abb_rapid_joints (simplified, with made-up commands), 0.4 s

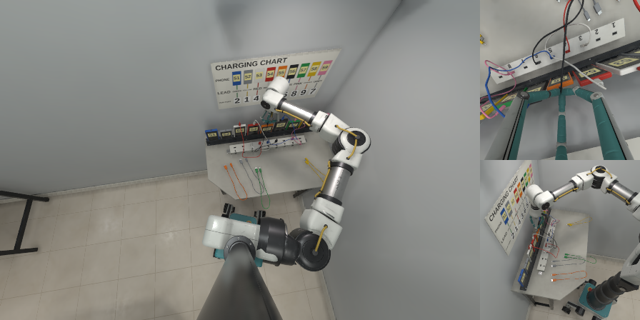R joints 96 23 -99 89 91 -81 6, 650 -40 178, 8 0 -100, 50 87 5, 0, tips 0 -4 200, 5 6 199, -3 7 200. Torso joints 430. Base. Camera 36 6 1079, 35 7 -93, 20 -98 0
MoveAbsJ [96.5,22.6,-99.2,89.1,91.1,-81.1,6.3], v10, fine, tool0;
g_MoveTo 0.0;
Set_thumb [0.0,-4.0,199.8];
Set_index [4.9,5.5,199.4];
Set_middle [-3.0,7.0,199.9];
Set_torso [429.6];
Set_base [0.0,0.0,0.0];

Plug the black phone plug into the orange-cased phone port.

MoveAbsJ [96.5,22.1,-99.0,88.0,91.8,-81.9,5.6], v20, fine, tool0;
g_MoveTo 22.5;
Set_thumb [0.0,14.5,191.8];
Set_index [-16.6,-9.5,188.8];
Set_middle [18.0,-10.0,188.9];
Set_base [0.0,0.1,0.0];
